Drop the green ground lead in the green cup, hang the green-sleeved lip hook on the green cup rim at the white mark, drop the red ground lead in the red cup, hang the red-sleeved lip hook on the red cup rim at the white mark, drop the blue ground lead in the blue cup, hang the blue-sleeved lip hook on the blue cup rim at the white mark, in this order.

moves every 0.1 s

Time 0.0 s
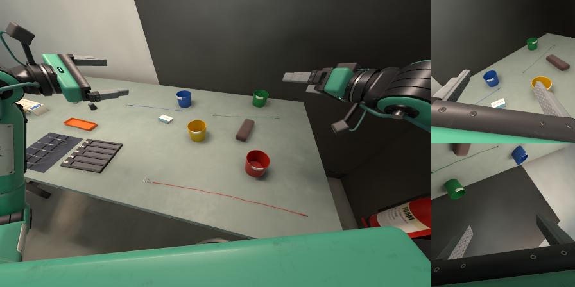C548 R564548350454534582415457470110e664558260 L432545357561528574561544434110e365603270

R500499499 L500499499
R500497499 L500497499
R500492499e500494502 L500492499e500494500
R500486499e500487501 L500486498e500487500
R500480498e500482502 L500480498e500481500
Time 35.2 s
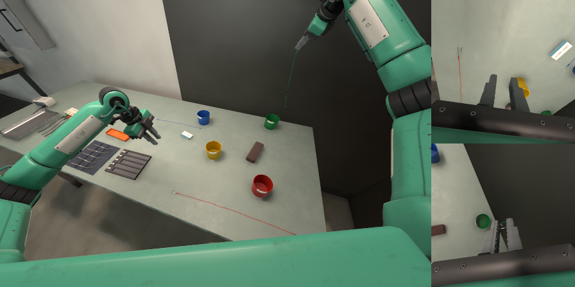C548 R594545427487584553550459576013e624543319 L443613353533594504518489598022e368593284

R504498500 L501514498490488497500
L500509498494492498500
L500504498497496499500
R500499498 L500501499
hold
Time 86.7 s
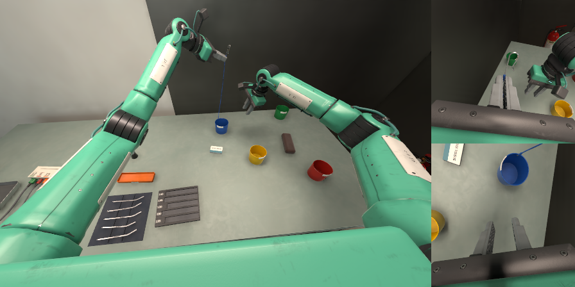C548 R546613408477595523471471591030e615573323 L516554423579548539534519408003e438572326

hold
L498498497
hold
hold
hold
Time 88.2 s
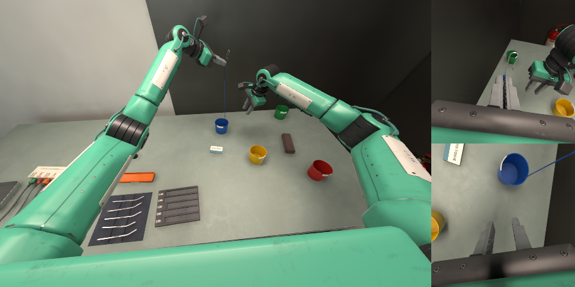C548 R546613408477595523471471591030e615573323 L516561423579548539534519408003e438575326

L499535497
L498538496
L498537494
L498535492
L498536493500500501500
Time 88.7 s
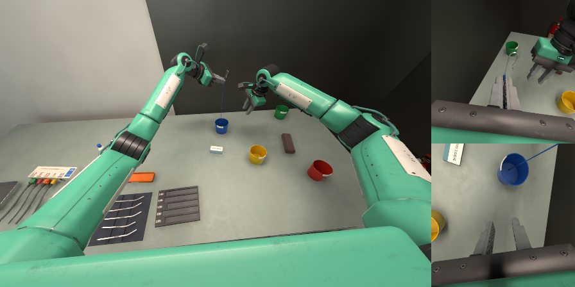C548 R546613408477595523471471591030e615573323 L516580421579548539534519408003e436589322

L498539494
R497498500499499502500 L498542495e504523491
R494496502497498505500 L498545496
R489494506494495510500 L499548497499501501500
R484493509491493514500 L499549498
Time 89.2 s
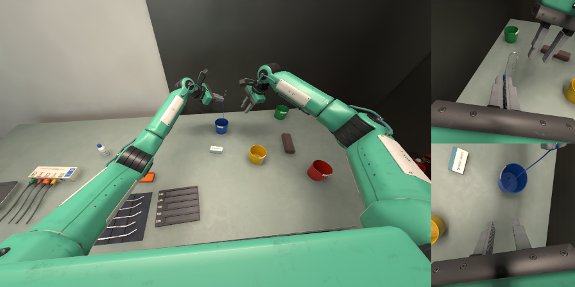C548 R543612411466593515469474591030e613573325 L515605420578550538533519407003e435601317

R480494510489493516500 L498549498
R476496509489493516500 L498547497500500501500
R472502506492494513500 L498543495
R470508502496496508500 L498538493
R471512499498499503500 L498531492e507512493
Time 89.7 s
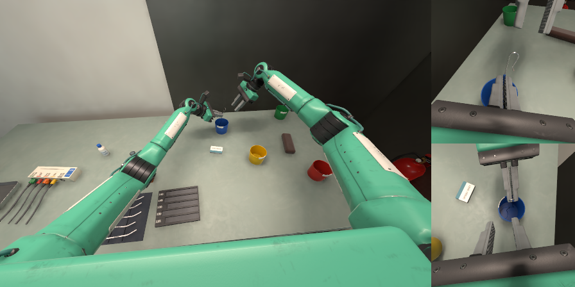C548 R529613415445584497465480591030e598576330 L515629418578550537532519407003e437610311

R474513497 L498524492e507510494
R481510497 L499517494
R488506498 L499510496
R495502499
hold
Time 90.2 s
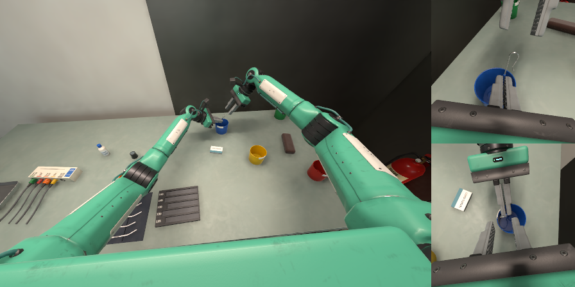C548 R522618414446584497465481592030e592578332 L515636417578550537532519407003e438614309

hold
hold
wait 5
R497501498501499500496
R495504498
R492509498501498501500
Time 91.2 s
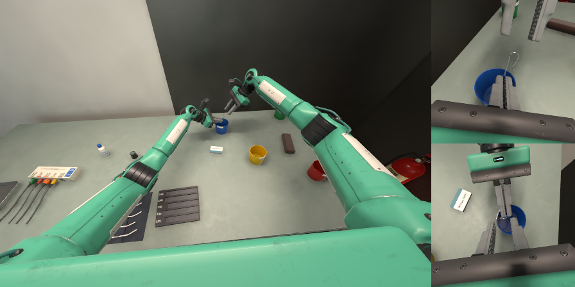C548 R521619414446584497464480591026e592579332 L515635417578550537532519407003e438614309

R491512498501498501500
R491512498501498500500 L500499499
R492510498501499500500
R494507498
R496505498
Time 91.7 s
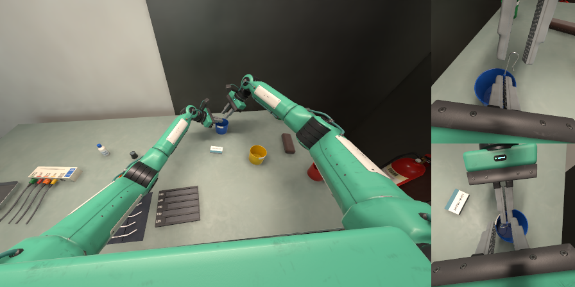C548 R517625414445583497462478590026e589582332 L515636417578550537532519407003e438614309

hold
hold
R499499498500500500496
hold
R499499498500500500496
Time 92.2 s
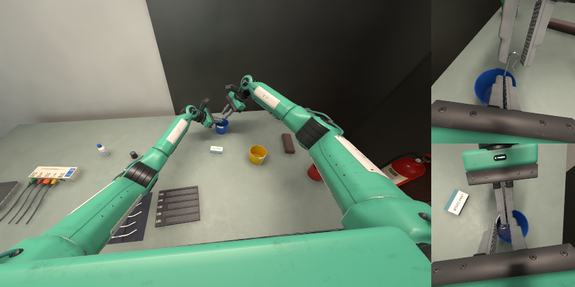C548 R517626414445583497462478590017e588582332 L515636417578550537532519407003e438614309

hold
R500498498500500500496
hold
R500499499500500500496
R499499499
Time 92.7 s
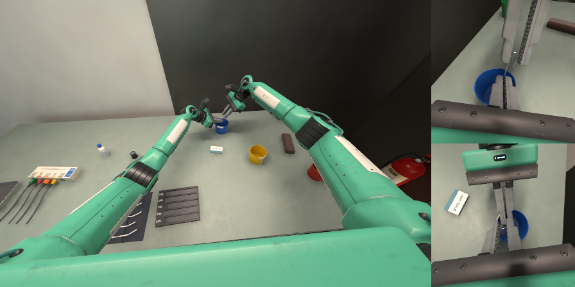C548 R517626414445583497462479590013e588582332 L515636417578551537532519407003e438614309

hold
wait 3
R499499497
hold
hold
hold
